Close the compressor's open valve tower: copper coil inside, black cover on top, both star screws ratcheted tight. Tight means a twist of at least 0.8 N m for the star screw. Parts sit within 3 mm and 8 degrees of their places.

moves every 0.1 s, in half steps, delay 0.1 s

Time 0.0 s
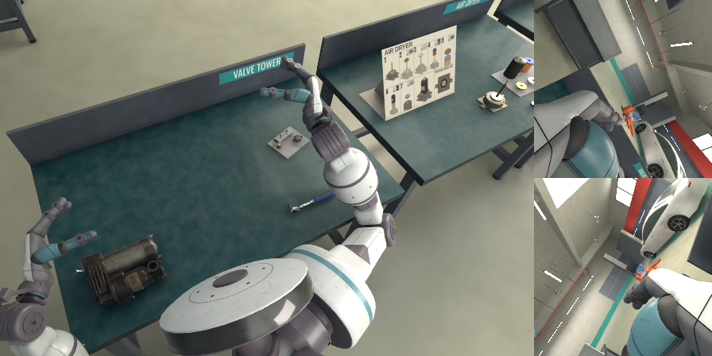C554 R517672464411489544545496589119t521486652i530630654m506630655e608779398 L389713367568490573572490431119t521513652i530370654m506370654e410811256

hold
B499499499
B496495497
B491490495
B486485492
B481480490
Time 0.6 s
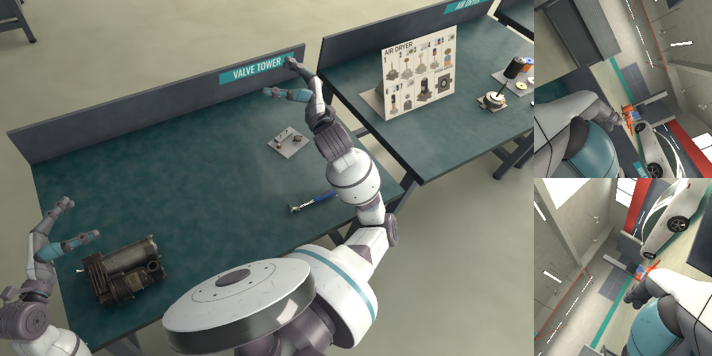C554 R520672465411489545546496589119t521486652i530630654m506630655e612779398 L392713369569489572571490431119t521513652i530370654m506370654e412811257

B477476487
B474473486
B471470484
B468467482
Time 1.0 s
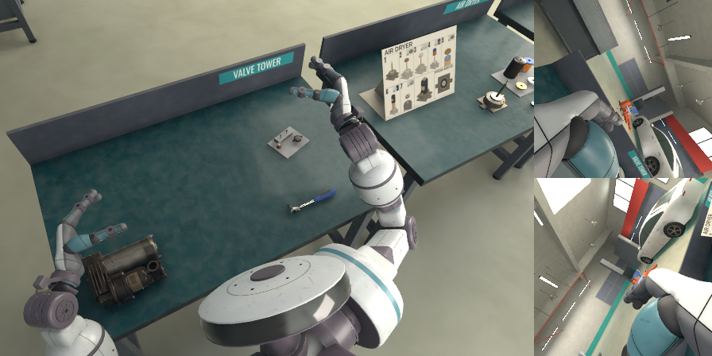C554 R541672466413489548549496587119t521486652i530630654m506630655e630779396 L410713374571490569569490428119t521513652i530370654m506370654e425811262

B466465481
B465464480
B464463480
B464463480
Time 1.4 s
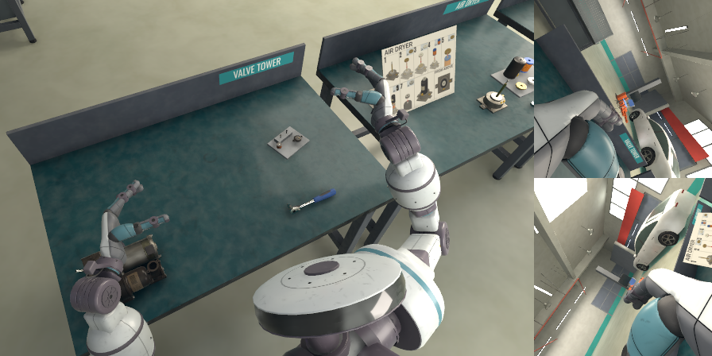C554 R572672466416489553553496584119t521486652i530630654m506630655e657779391 L436713382575490565565490424119t521513652i530370654m506370654e446811269

B465463480
B466464480
B468466482
B470469483
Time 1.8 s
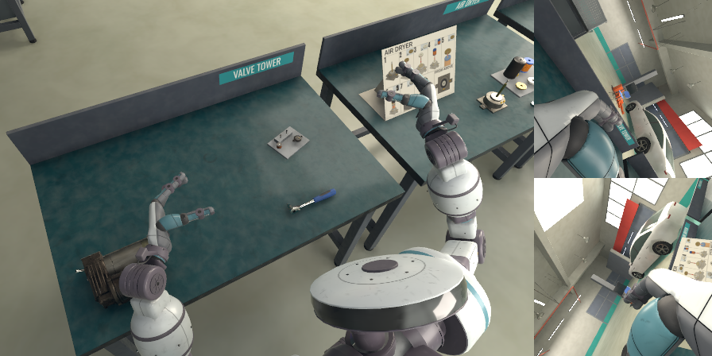C554 R606672464419489558558496581119t521486652i530630654m506630655e686779384 L465713388579490561560490421119t521513652i530370654m506370654e468811275

B473472485
B476476487
B480479489
B485484491
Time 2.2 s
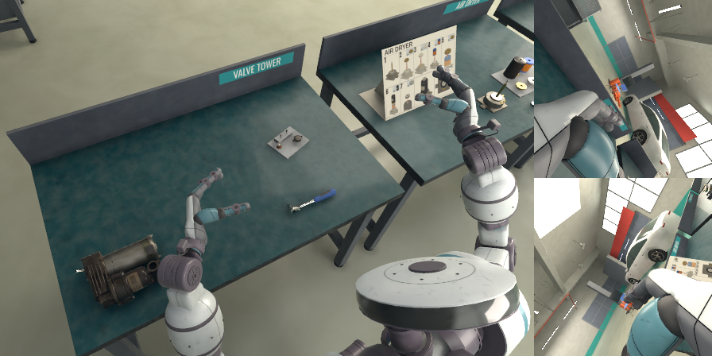C554 R632672461422489561562496578119t521486652i530630654m506630655e708779378 L488713392581490557556490418119t521513652i530370654m506370654e485811279

B490488494
B494493496
hold
hold
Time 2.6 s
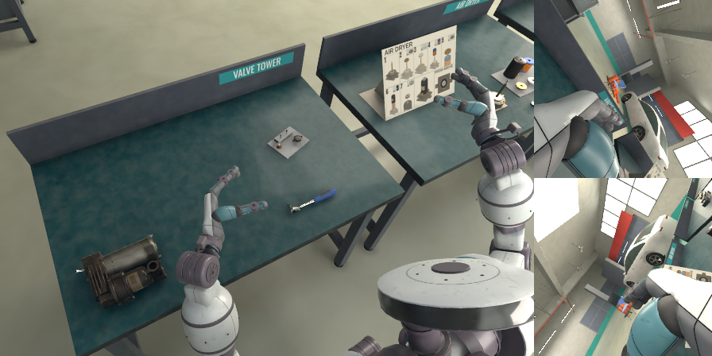C554 R643672460423489563564496577119t521486652i530630654m506630655e718779375 L498713393582490556555490417119t521513652i530370654m506370654e493811280

hold
hold
hold
hold
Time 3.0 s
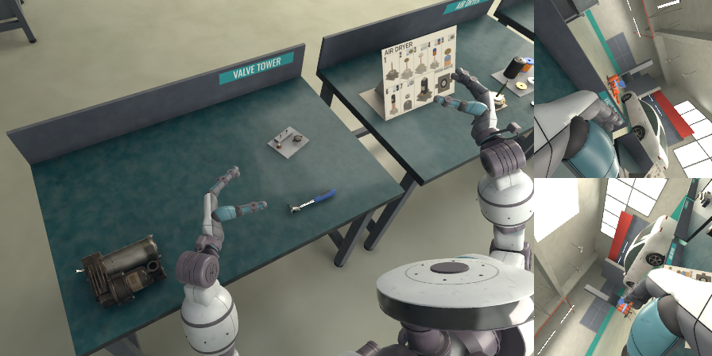C554 R643672460423489563564496577119t521486652i530630654m506630655e718779375 L497713393583490555555490417119t521513652i530370654m506370654e492811280

Li499500500m500504500
Li497500500m500529496
Li494500499m501562475
L500500500i493500499m502565452
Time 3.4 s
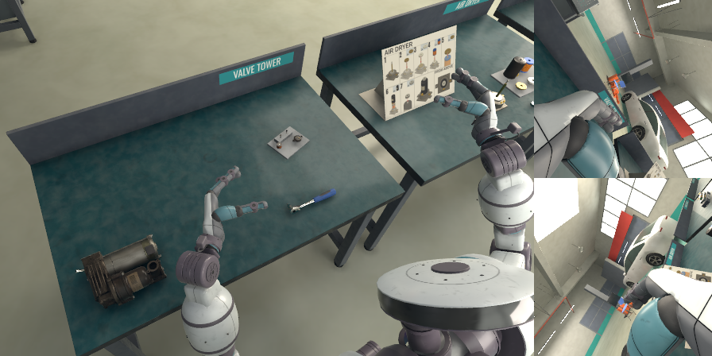C554 R643672459423489563564496577119t521486652i530630654m506630655e718779375 L497713394583490555555490417119t521514652i529370654m506378654e493811280

Lm502543447
Lm502517466
Lm501505488
Lm501502493
